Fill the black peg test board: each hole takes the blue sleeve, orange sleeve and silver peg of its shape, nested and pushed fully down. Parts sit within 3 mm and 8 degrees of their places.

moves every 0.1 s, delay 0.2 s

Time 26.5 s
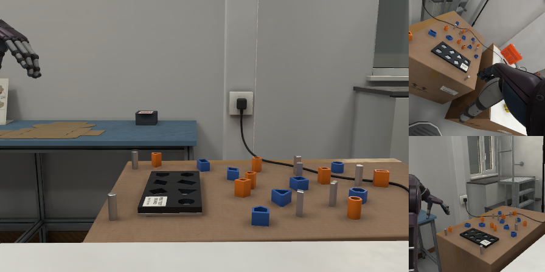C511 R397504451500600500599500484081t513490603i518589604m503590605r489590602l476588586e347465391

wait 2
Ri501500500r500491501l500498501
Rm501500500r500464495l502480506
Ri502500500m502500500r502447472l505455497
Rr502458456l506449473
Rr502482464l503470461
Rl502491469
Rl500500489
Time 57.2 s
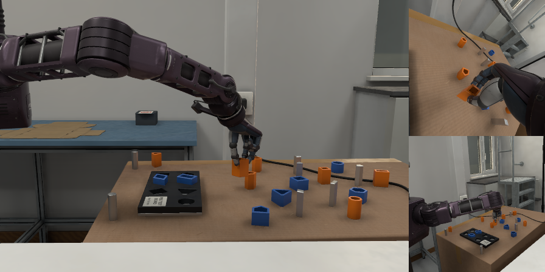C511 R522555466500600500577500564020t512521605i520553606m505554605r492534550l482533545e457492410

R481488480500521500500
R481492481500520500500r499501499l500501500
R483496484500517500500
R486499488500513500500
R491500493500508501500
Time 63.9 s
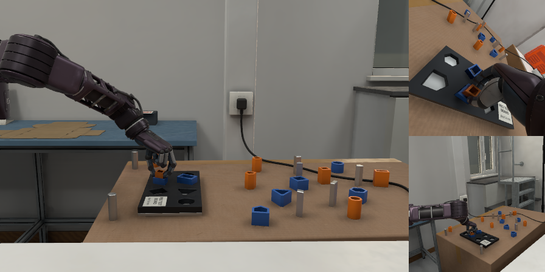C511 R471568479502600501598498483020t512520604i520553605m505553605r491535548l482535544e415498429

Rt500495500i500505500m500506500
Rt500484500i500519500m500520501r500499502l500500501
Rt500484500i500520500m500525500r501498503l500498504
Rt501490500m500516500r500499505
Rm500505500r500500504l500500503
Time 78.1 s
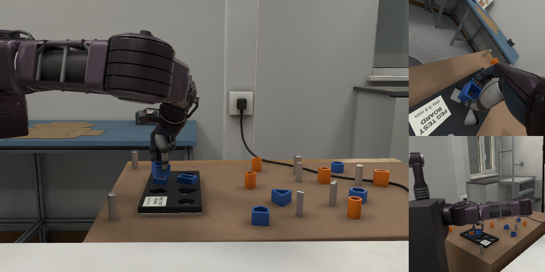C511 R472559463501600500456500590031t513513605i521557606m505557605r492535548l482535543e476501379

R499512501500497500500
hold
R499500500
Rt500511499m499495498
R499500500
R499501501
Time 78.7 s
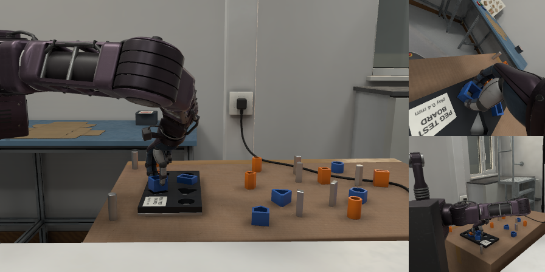C511 R471567463500600500447500585032t514513605i521557606m505557605r492535548l482535543e479502383

R499502503500499500500
R499503503500498500500
R499504503
R499505501
R499506501
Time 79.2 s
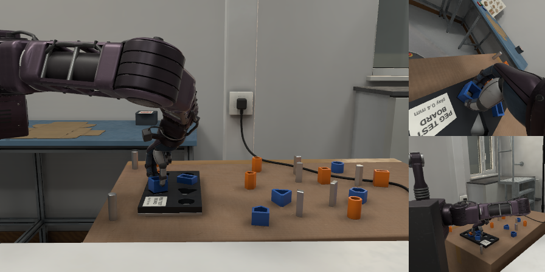C511 R471568464500600500446500584031t513513605i521557606m505556605r492535548l482535543e479502384

R499508500t499511498
R499509500
R499508500
hold
hold
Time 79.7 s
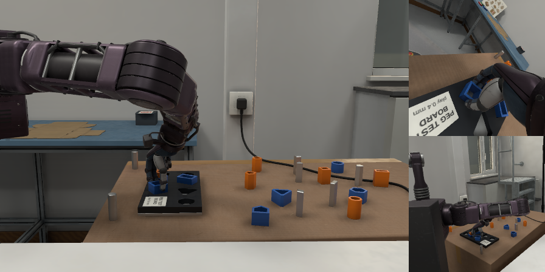C511 R471571464500600500446500584031t512513605i521557606m505557605r492535548l482535543e480503385

hold
Rt500505499i500497499m500497499
Rt501500500i500499500m500499500
Rt500498500i500502500m500502500
Rt500496500i500504500m500504500
Rt500491500i500515500m500514500r500500501l500500501
R499500501t500486500i500521500m500520500r500500503l501498502
R499500501t500492500i499516500r500499503l500498504
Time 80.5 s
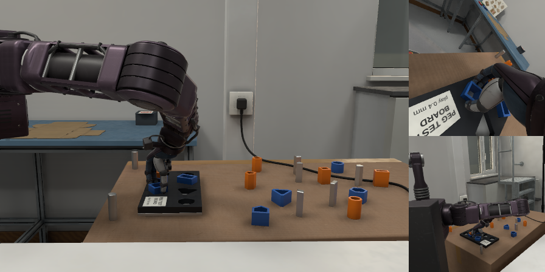C511 R471572464500600500446500584038t512509604i521560606m505560605r492535548l482535543e480504385

Rr500497503l500499503
Ri499501500r500498503
Rr500499503l501500501
R499494501l501500501
R499483501500501499500m501500500l500500501
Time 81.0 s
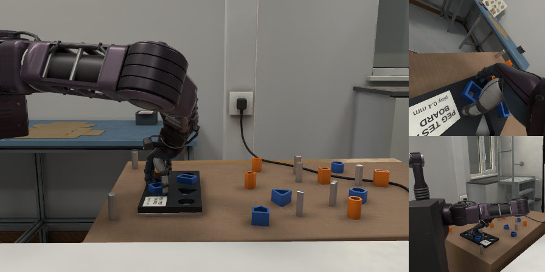C511 R471572464500600500446500584067t512500604i520579606m505579605r492533553l482533547e480504385

R508474500500504499500r500500501l500500501
R523472498500510500500l500500501
R540478496500514500500r500501501l500500501
R552488495500516500500l500500502
R559495495500516500500
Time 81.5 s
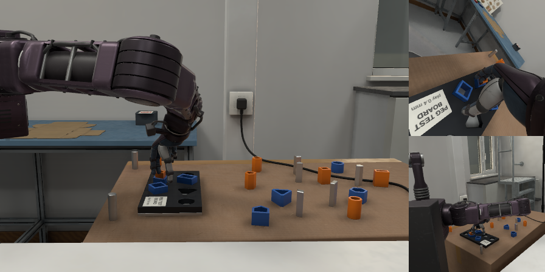C511 R476563463500600500453500588067t512500604i520579606m506579605r492533555l482533548e478502382

R561499495500516500500
R562500495500516500500
R562500495499516499500e508498513
R561500495499516499500e509497517
R561499495499516499500
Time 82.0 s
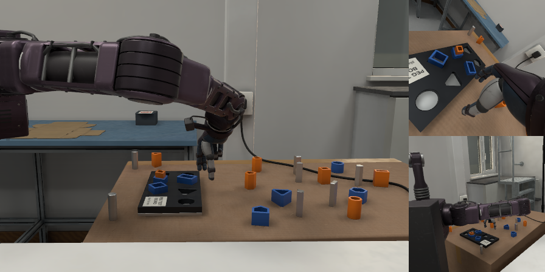C511 R504561460499600501477499597067t512500604i520579606m506579605r492534555l482533550e479502383

R561500495500517499500
R562500495500517499500
R558504494499516499500
R552509495499514499500
R538514497499512499500
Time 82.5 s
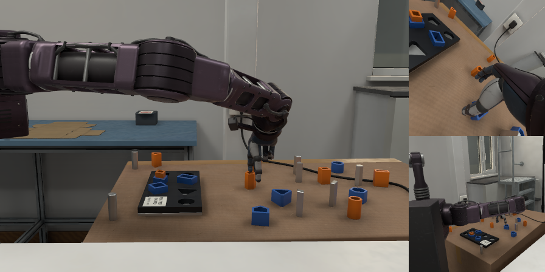C511 R533561457499600500503500600067t512500604i520579606m506579605r492534555l482533550e484502393

R521519499500509499500
R507516500
R500510500
hold
hold
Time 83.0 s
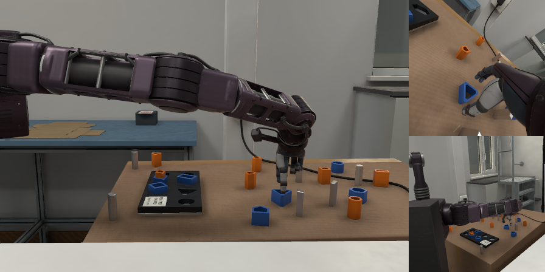C511 R546568456499600500517500598067t512500604i520579606m506579605r492534555l482533550e487507405

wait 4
R498498500
hold
hold
hold
R499505500t500506500i500497499m500495500
